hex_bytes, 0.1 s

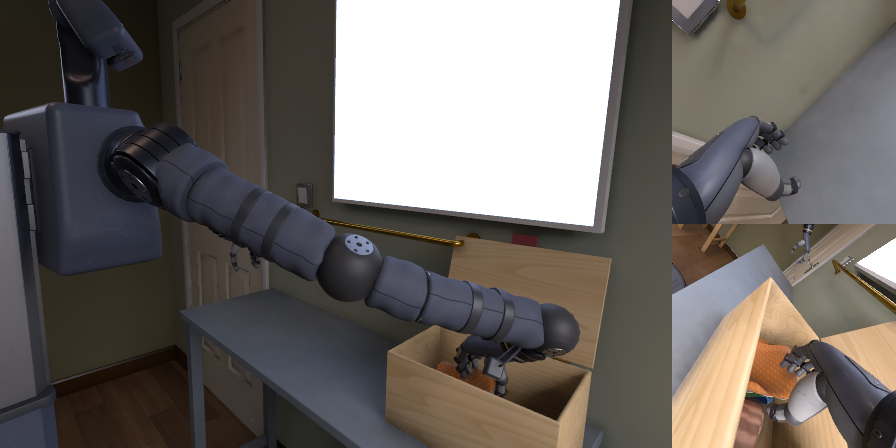R 278 404 668, 15 94 30, -53 -18 83, 57, tips 15 11 125, 21 83 126, 4 83 126, -13 83 122, -28 85 109. L -306 352 1291, 6 100 3, -86 7 -51, 51, tips 15 -14 124, 21 -80 126, 4 -80 126, -13 -80 121, -28 -82 109. Camera 506, 0 15 99, 100 -1 0

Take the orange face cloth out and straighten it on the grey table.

8067FC823800800800675800800800800800800800800800800800800800800800800800800800800800784800800800800800800800800800800800800800800800
